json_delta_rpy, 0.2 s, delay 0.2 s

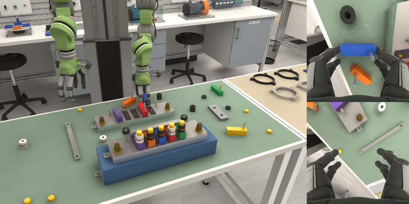R 465 -158 165, -1 -1 -100, 93 -36 -1, 93, tips 18 -55 146, 18 55 146, -18 54 146, -18 -54 147. L 327 140 22, 0 0 -100, 100 -1 0, 75, tips 19 45 146, 18 -46 146, -18 -54 147, -18 54 147. Base. Camera 1433 -18 680, -84 16 -52, 19 98 0

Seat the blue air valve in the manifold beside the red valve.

{"left": {"position": {"x": -0.4, "y": -0.6, "z": 8.3}, "grip": 0.48}}
